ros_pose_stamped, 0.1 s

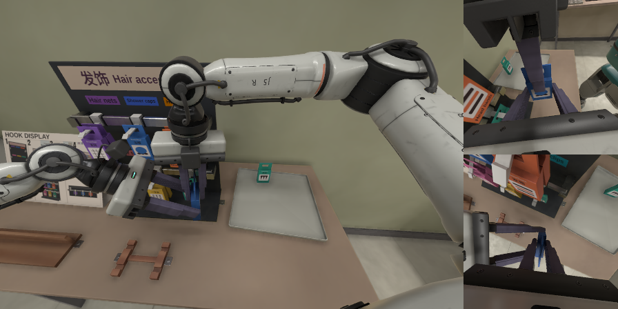R 412 -15 264, 1 8 -100, -11 -99 -8, 22. L 413 -6 236, -8 -76 -65, -99 11 0, 57. Base. Head -18 38. Camera 152 -27 578, 75 -24 -62, -31 -95 0
right_pose: {position: {x: 0.4123, y: -0.0155, z: 0.2643}, orientation: {x: -0.997, y: 0.058, z: -0.002, w: 0.042}}
right_gripper: {position: 0.0218}
left_pose: {position: {x: 0.4127, y: -0.0057, z: 0.2363}, orientation: {x: 0.606, y: -0.675, z: 0.281, w: 0.314}}
left_gripper: {position: 0.0573}
base: {forward: 0.0000, left: 0.0000, turn_left: 0.000}
head: {pan: -0.314, tilt: 0.664}

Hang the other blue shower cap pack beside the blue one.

right_pose: {position: {x: 0.4124, y: -0.0156, z: 0.2643}, orientation: {x: -0.997, y: 0.058, z: -0.002, w: 0.042}}
right_gripper: {position: 0.0331}
left_pose: {position: {x: 0.4127, y: -0.0055, z: 0.2366}, orientation: {x: 0.606, y: -0.675, z: 0.282, w: 0.313}}
left_gripper: {position: 0.0527}
